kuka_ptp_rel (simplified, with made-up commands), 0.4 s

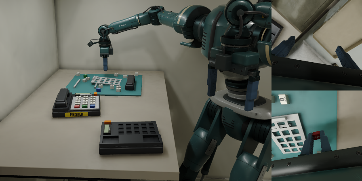R joints 64 102 -87 64 -75 73 -9, 220 -733 63, -1 1 -100, -50 -86 0, 19. L joints 123 66 -109 112 106 -96 45, 397 309 238, 0 0 -100, 0 100 0, 110. Torso joints 413. Base. Camera 980 802 497, -50 -80 -32, -85 53 1

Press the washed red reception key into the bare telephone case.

R: PTP_REL {A1 1.24, A2 5.88, A3 2.93, A4 25.91, A5 -6.64, A6 0.41, A7 21.28}
R: GRIP(0.0)
L: PTP_REL {A1 0.08, A2 -0.04, A3 0.05, A4 -0.01, A5 0.08, A6 -0.09, A7 0.04}
